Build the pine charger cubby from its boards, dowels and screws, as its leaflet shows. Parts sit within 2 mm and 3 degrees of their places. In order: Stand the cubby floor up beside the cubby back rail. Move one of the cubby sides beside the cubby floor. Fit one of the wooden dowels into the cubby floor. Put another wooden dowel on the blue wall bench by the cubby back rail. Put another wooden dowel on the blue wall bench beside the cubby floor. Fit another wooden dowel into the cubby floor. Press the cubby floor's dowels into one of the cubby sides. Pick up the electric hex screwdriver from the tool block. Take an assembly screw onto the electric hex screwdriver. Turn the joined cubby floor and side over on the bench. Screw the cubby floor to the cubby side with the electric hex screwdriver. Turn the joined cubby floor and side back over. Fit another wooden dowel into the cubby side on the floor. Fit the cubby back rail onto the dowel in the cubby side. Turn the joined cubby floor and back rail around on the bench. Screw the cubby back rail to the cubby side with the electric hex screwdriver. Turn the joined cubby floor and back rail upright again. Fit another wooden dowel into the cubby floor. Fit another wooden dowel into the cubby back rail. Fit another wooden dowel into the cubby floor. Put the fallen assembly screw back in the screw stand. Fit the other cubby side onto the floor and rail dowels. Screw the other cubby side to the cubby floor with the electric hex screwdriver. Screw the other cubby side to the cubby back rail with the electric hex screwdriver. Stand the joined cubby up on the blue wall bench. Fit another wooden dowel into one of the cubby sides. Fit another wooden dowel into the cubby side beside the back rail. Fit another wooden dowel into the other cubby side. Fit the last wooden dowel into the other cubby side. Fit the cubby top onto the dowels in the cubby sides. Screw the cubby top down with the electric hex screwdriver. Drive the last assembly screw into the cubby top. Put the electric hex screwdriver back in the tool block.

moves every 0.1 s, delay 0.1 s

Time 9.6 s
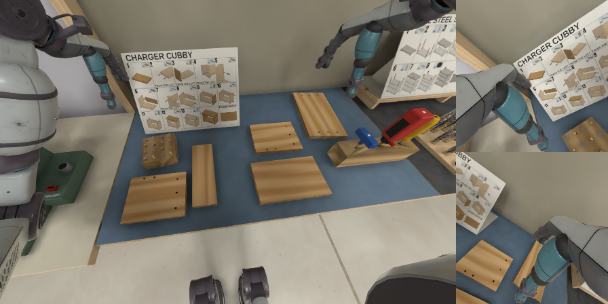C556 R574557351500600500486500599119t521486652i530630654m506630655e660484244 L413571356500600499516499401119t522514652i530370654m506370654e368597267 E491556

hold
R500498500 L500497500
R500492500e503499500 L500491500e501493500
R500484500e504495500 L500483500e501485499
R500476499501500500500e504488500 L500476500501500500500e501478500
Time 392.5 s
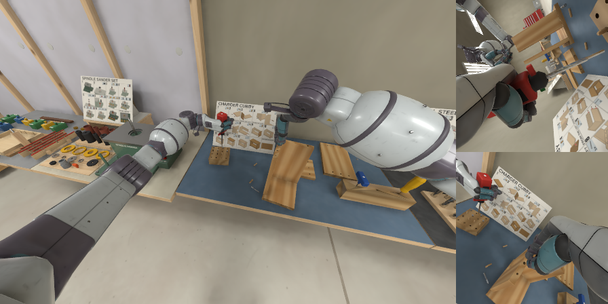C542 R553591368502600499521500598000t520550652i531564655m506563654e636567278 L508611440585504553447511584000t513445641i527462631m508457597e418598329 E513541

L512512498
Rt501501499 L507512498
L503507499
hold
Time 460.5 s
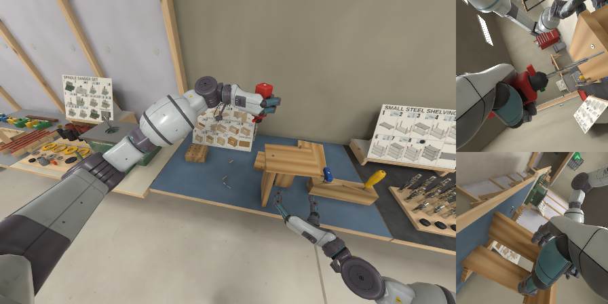C542 R565632329517502599401501517097t521499653i530616655m505617654e656592194 L541557380592508538461511592000t513444641i527462631m508457597e399591326 E513541

L448506501501498502500
L448506500501498502500
L447506500500498502500
L450505501500498502500
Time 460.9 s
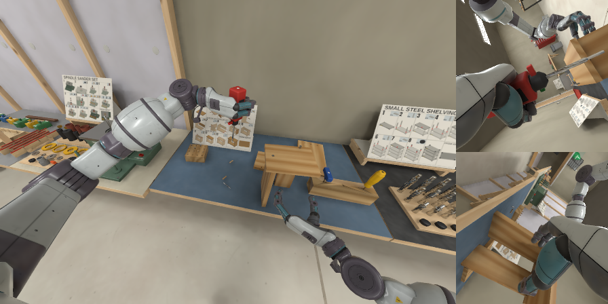C542 R565632329517502599401501517097t521499653i530616655m505617654e656592194 L520560380591509541458510590000t513444641i527462631m508457597e382591317 E513541

L468504501500499502500
L488501501
hold
hold
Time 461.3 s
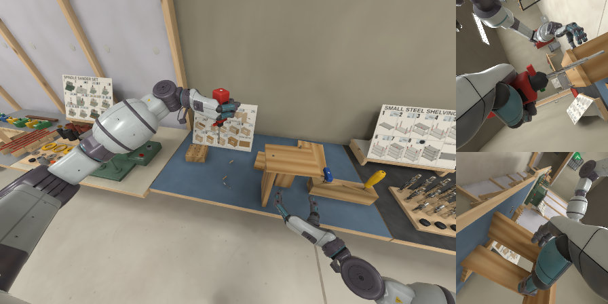C542 R565632329517502598401501517097t521499653i530616655m505617654e656592194 L509561381590510542457509590000t513444641i527462631m508457597e373590310 E513541

hold
hold
L498499499
L498499500
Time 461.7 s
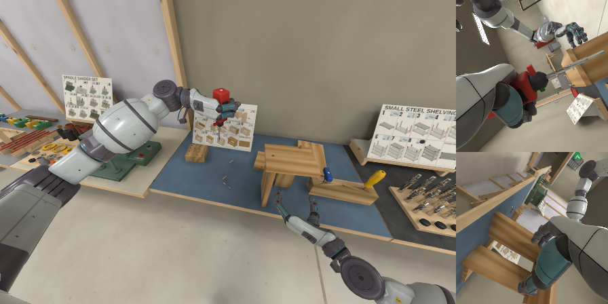C542 R565632329517502598402501517097t521499653i530616655m505617654e656592194 L509561381590510542457509590000t513444641i527462631m508457597e373590310 E513541

hold
hold
hold
R485485496505503498500t500505500i500497499m500496500
R471470493510505496500t500507500i500496499m500495500
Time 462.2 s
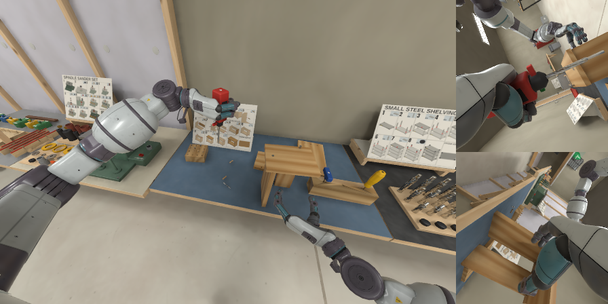C542 R565632329517502598402501517097t521499653i530616655m505617654e656592194 L508561381590510542457509590000t513444641i527462631m508457597e373589310 E513541

R462462490512506495500i500496500m500495500
R462462490512506494500t500506500i500494500m500495500
R462462490513506495500t500506500i500493500m500495500e482532516
R463462491513506495500t500506500i500494500m500495500
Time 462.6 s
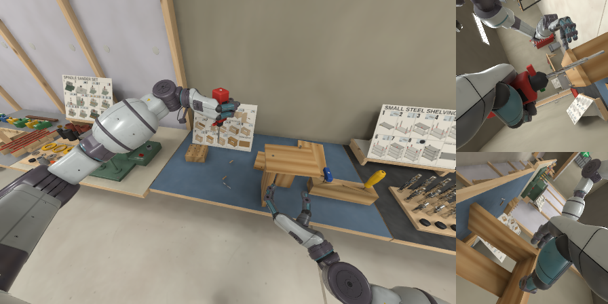C542 R552618326524486596403505525085t522506653i530611654m505611654e651602197 L508561381590510542457509590000t513444641i527462631m508457597e373589310 E513541

R463463491513505495500t500505500i500494500m500495500
R463463491512505494500t500505500i500494500m500495500
R463462492513506494500t500505500i500494500m500495500
R462463494513506495500t500504500i500494500m500495500e463539528
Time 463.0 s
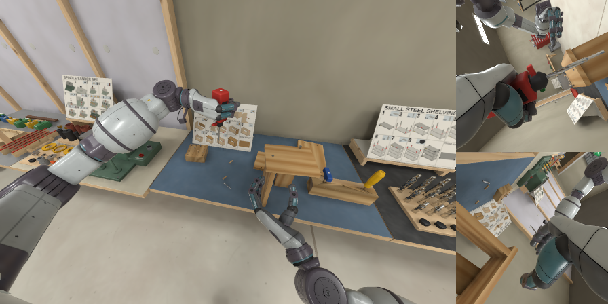C542 R537602323529467590406507533071t522513653i530603654m506605654e641617205 L508562381590510542457509590000t513444641i527462631m508457597e373590310 E513541

R460466499514506495500t500504500i500495500m500495500e458539532
R459470505515506494500t500504500i500495500m500495500e453538535
R459477513515507493500t500504500i500496500m500495500e450536537
R459483519515507493500t500504500i500496500m500495500e451529538
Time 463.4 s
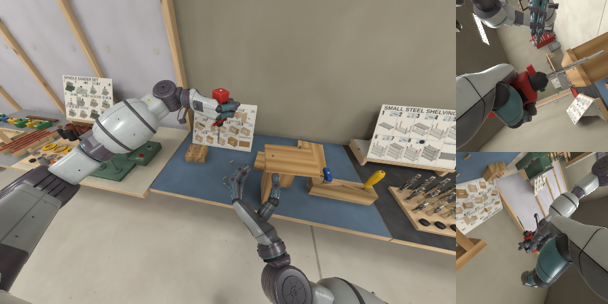C542 R521587322533448578410507543059t522518653i530596654m506599654e624633218 L508562381590510542457509590000t513444641i527462631m508457597e373590310 E513541

R461489526516507493500t500504500i500496500m500495500e453521539
R462495531516507493500i500496500m500495500e456515540
R463499536516507493500t500504500i500496500m500495500e459509542
R464500538516506493500i500496500m500495500e462503545
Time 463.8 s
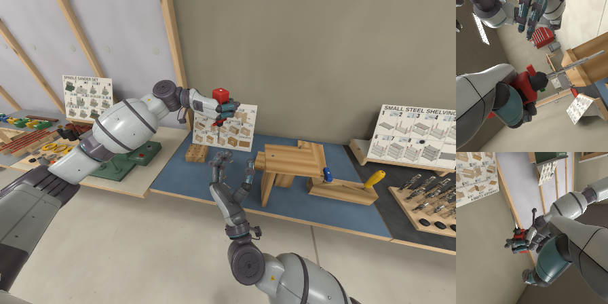C542 R505581332534428561416505553049t522522653i530591654m506593654e604643234 L508562381590510542457509590000t513444641i527462631m508457597e373590310 E513541

R464502539515506493500t500504500i500496500m500495500e464498546
R464502539515507493500t500503500i500496500m500495500e464494547
R464501539515507493500t500504500i500496500m500495500e463489547
R466501536514506493500i500496500m500495500e466487543
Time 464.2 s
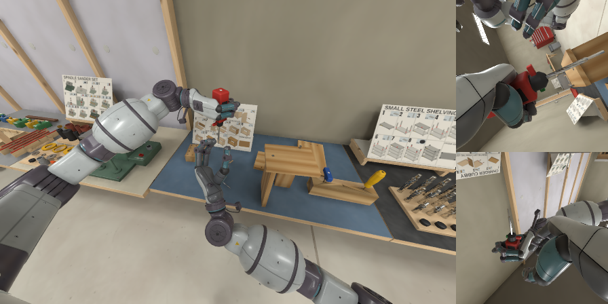C542 R490581347532414539422499562040t522526653i530586654m506587654e588643253 L508561381590510542457509590000t513444641i527462631m508457597e373589310 E513541

R478501523508504495500t500504500i500496500m500495500e479491527
R492500509t500504500i500496500m500495500
Rt500504500i500496500m500495500
Rt500504500i500496500m500495500
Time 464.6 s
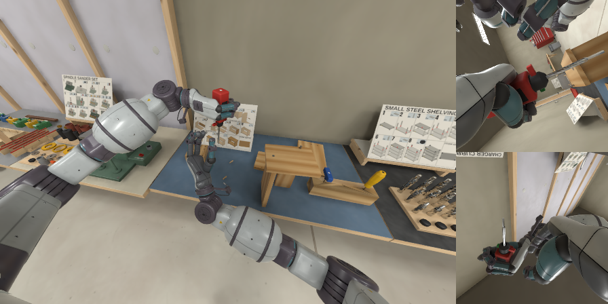C542 R480581356527407525426496567030t522530653i530581654m506581654e579639265 L508562381590510542457509590000t513444641i527462631m508457597e373590310 E513541

Rt500504500i500496500m500495500 L500499499
Rt500504500i500496500m500495500
Rt499504500i500496500m500495500
R500501501t499504500i500496500m500495500
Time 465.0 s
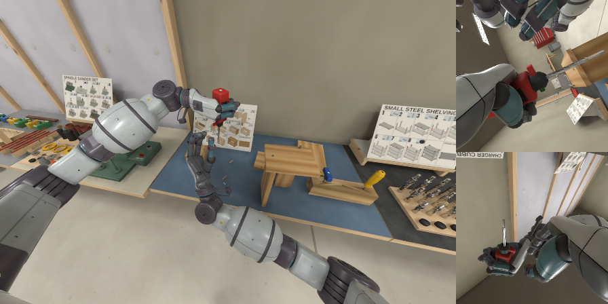C542 R481581356527407526425496566021t522535653i530577654m506574654e579639266 L508561381590510542457509590000t513444641i527462631m508457597e373590310 E513541

Rt500504500i500496500m500495500
Rt500504500i500496500m500495500
Rt500504500i500496500m500495500
Rt500504500i500496500m500496500
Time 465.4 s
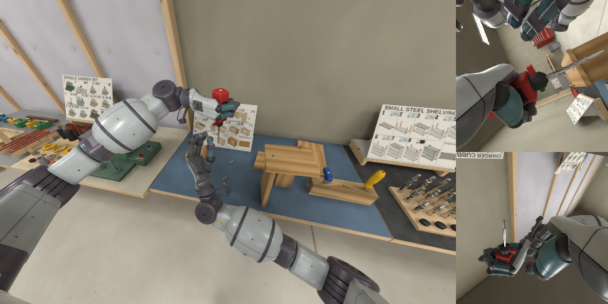C542 R481582357527407526425496566010t521539653i530572654m506568655e579639266 L508561381590510542457509590000t513444641i527462631m508457597e373590310 E513541

Rt500504500i500495500
Rt500504500i500495500
Rt500504500
Rt500505500
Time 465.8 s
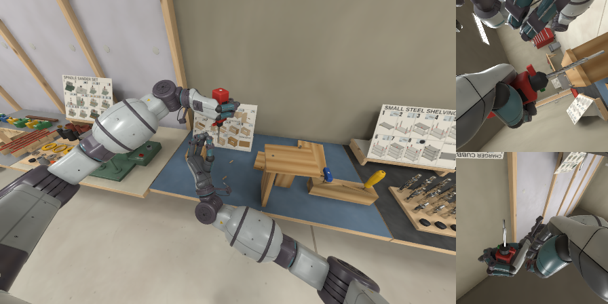C542 R481582357527407526425497566001t522544653i530566655m506564655e579639266 L508561381590510542457509590000t513444641i527462631m508457597e373590310 E513541

Rt500505500
Rt500505500
Rt500504499i500497499m500499499
Rt501516494i500488495m501495497
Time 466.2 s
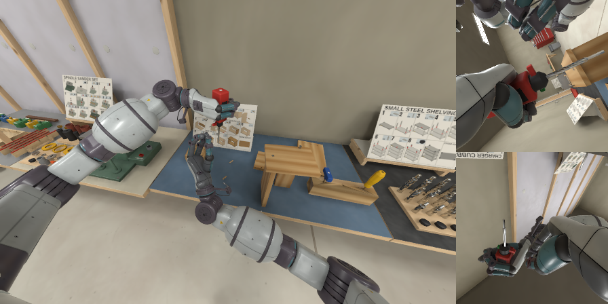C542 R481582357527407526425497566000t522549653i530565655m506564655e579639266 L508561381590510542457509590000t513444641i527462631m508457597e373590310 E513541

Rt502519493i499486495m501494497
R500499499t501510496i499491497m500497499
Rt501502499i500496499m500501501
R500499499t501499500i501498499
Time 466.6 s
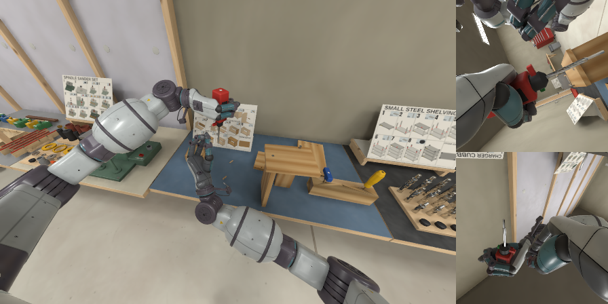C542 R481581357527407526425497566000t521552652i529564655m506561653e579639266 L508561381590510542457509590000t513444641i527462631m508457597e373590310 E513541

hold
Rt500501499i500499499
hold
R500496503
R501490508
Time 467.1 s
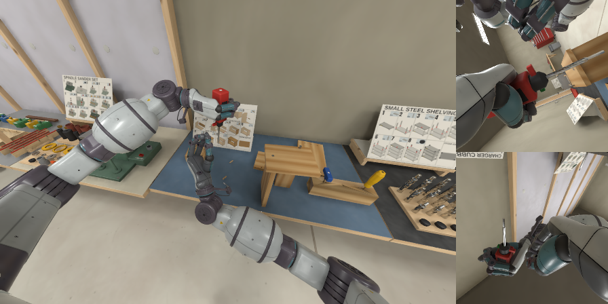C542 R481581356527407526425497566000t521549652i530564654m506562654e579639265 L508561381590510542457509590000t513444641i527462631m508457597e373590310 E513541

R501484512
R502483514
R502483514
R502484513
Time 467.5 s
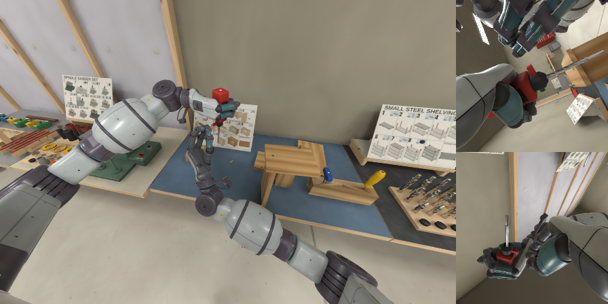C542 R481575362527407526425496567000t521549652i530564654m506562654e578637269 L508561381590510542457509590000t513444641i527462631m508457597e373590310 E513541

R502487511i500498500
R504492510t501503500
R506497509500499500500
R507499508i499498499
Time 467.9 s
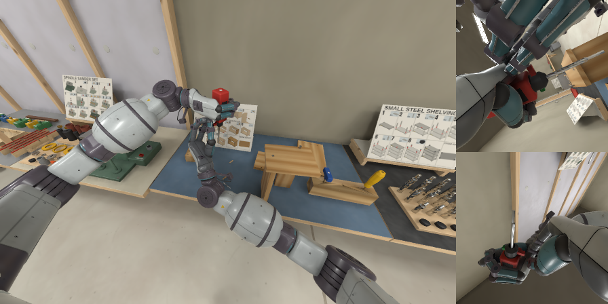C542 R482571366527407526425496566000t521549652i530564655m506562654e578635272 L508561381590510542457509590000t513444641i527462631m508457597e373590310 E513541

R508499508
R508499509
R507498507
hold
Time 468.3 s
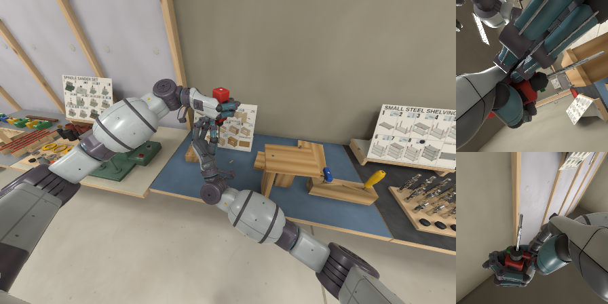C542 R485571369527407525425496566000t520550653i529564654m506562653e580634273 L509561381590511542457509590000t513444641i527462631m508457597e373589311 E513541

R504498503
hold
hold
R498498497
R494499491t501502500
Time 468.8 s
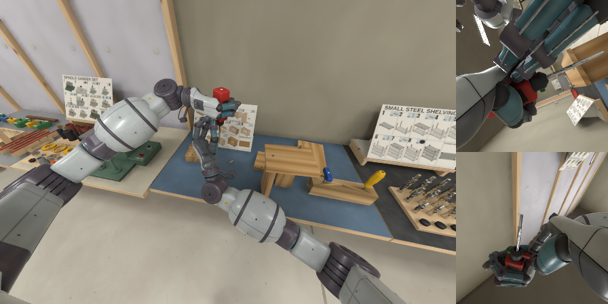C542 R485571369527407525425496566000t520550653i529564654m506562653e580633273 L509561381591510541458509590000t513444641i527462631m508457597e374589311 E513541

R490503486t501502499
R490508483
R492516483
R495522484
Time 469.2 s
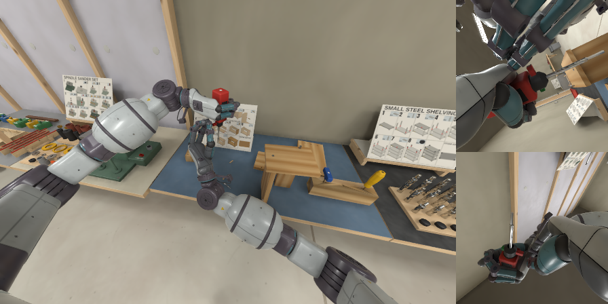C542 R481573364527407526425496566000t521549652i529564654m506563654e578636271 L508562381590510542457509590000t513444641i527462631m508457597e373589310 E513541

R496524485
R496525485e500506491
R495525485e499506492
R496523487500501500500e498506492
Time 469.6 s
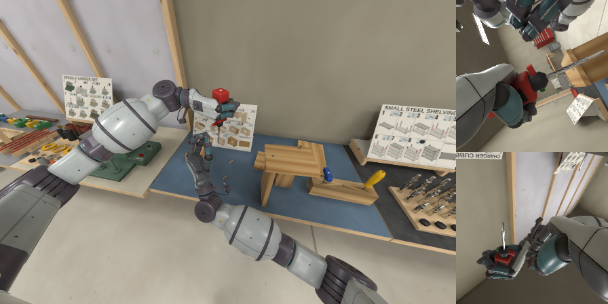C542 R479583357527407526425496566000t521549652i529564654m506563654e578639266 L508561381590510542457509590000t513444641i527462631m508457597e373590310 E513541

R497515491
R499505496
hold
hold
R517507485
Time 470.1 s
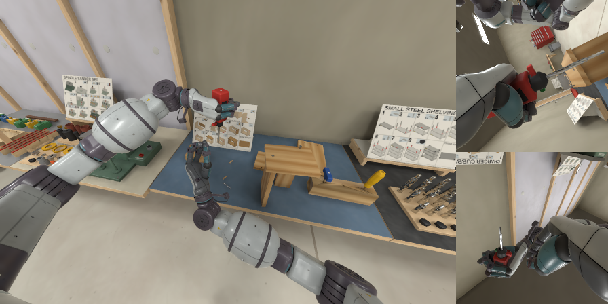C542 R478588354527407526425497566000t521549652i529564654m506563654e577641264 L508561381590510542457509590000t513444641i527462631m508457597e373590310 E513541

R533515470
R543521460
R542519459
R542519460e542496467
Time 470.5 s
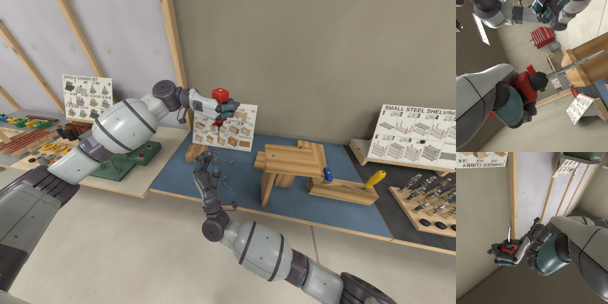C542 R489593344527407526425497566000t521549652i529564654m506563654e588642255 L508561381590510542457509590000t513444641i527462631m508457597e373590310 E513541

R541519461t501502500
R541519461
R541520461
R542519460
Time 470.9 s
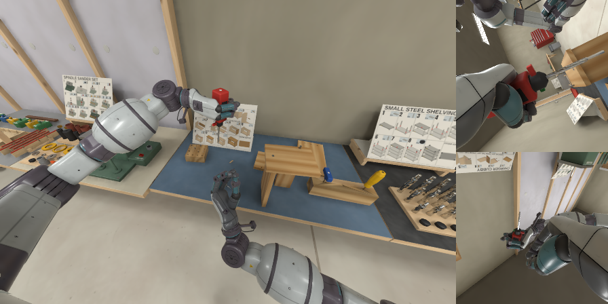C542 R505601328527407527425498566000t521549653i529564654m506563654e606640240 L508562381590510542457509590000t513444641i527462631m508457597e373590310 E513541

R542520460e536485467
R541520461e534483469
R538518464e530484470
R525512476e518490480
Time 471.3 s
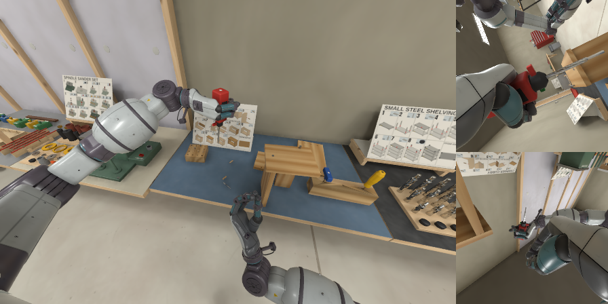C542 R522608312527407527425498566000t521549653i529564654m506563654e621634226 L508561381590510542457509590000t513444641i527462631m508457597e373590310 E513541

R510505490
hold
hold
R500500500
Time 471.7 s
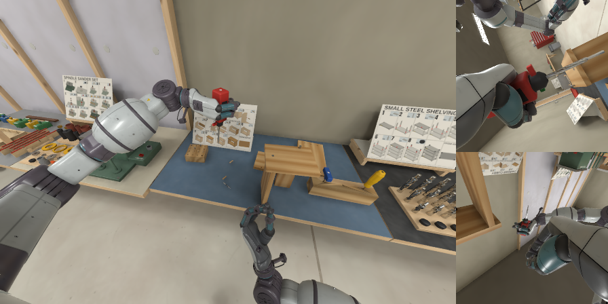C542 R528611306527407526425497566000t521549653i529564654m506563654e626631221 L508561381590510542457509590000t513444641i527462631m508457597e373589310 E513541

hold
R501500499
R501500499
hold
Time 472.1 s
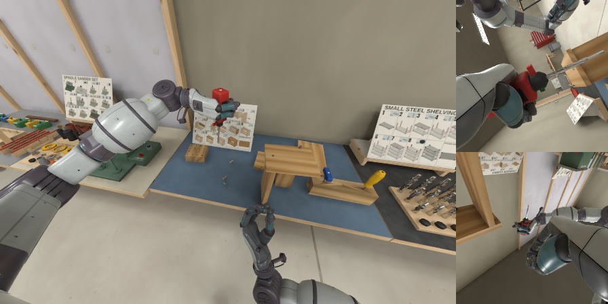C542 R528611306527407526425497566000t521549653i529564654m506563654e626631221 L508561381590510542457509590000t513444641i527462631m508457597e373589310 E513541

hold
L521495500499504501500
L542491500499507501500
L555489501500509501500
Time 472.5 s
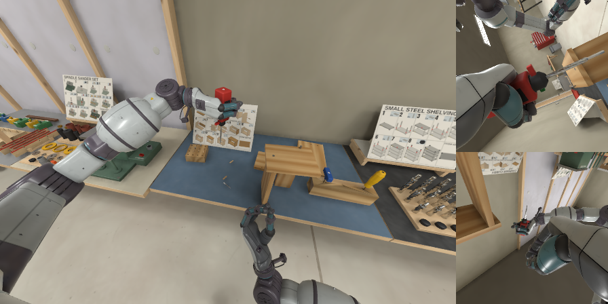C542 R529611306527407526425497566000t521549653i529564654m506563654e627631221 L513560381592510539460509591000t513444641i527462631m508457597e375590312 E513541

L555489502500508501500
L553488501499508500500
L551488500499508500500
L551488500499509501500
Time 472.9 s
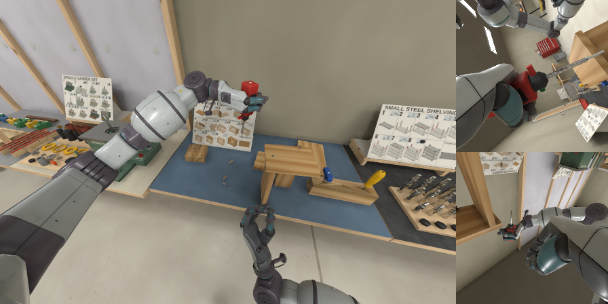C542 R529611306527407526425497566000t521549653i529564654m506563654e626631220 L535556381596509527472510595000t513444641i527462631m508457597e395589325 E513541

L553488501500509501500
L554489501500508501500
L553489500500508501500
L552488500499508501500
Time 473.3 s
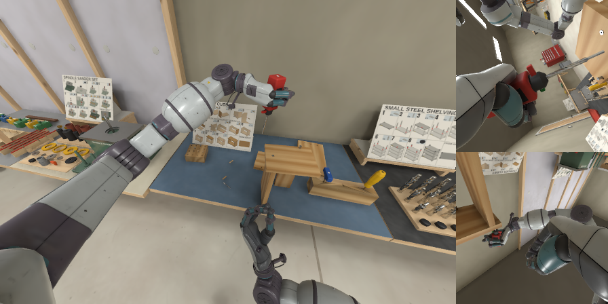C542 R529611306527407526425496566000t521549653i529564654m506563654e626631220 L557552380598510515484510598000t513444641i527462631m508457597e417585334 E513541

L550489500499508500500
L541499500500506501500
L529507500500503501500
L513507501500501501500
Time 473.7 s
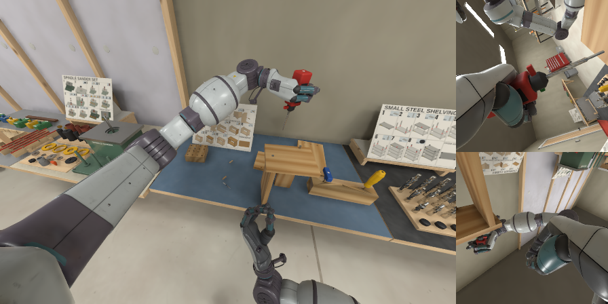C542 R528611306527407526425496566000t521549653i529564654m506563654e625631220 L576550380599509504495510599000t513444641i527462631m508457597e439580340 E513541

hold
hold
L499499499
L501500499
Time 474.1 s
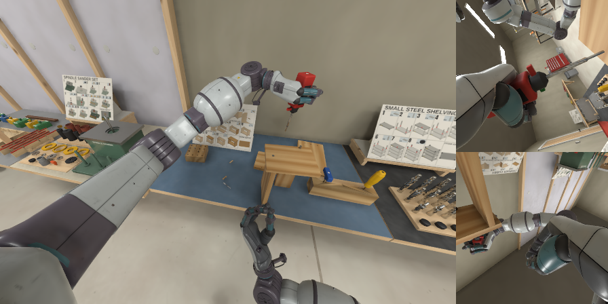C542 R529611306527407526425497566000t521549653i529564654m506563654e626631220 L578551380600509503496511599000t513444641i527462631m508457597e443580340 E513541

hold
L501500500
L502500500
hold
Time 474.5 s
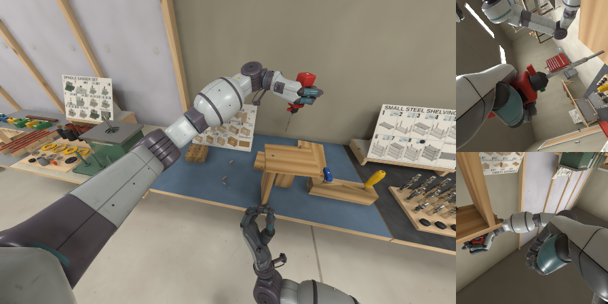C542 R529611306527407526425497566000t521549653i529564654m506563654e626631220 L578551380600509503496511599000t513444641i527462631m508457597e443580340 E513541

hold
hold
R506504503494497503500t501501500i500499500m499502501
R513507507488494505500t500487502i501513503m499514503
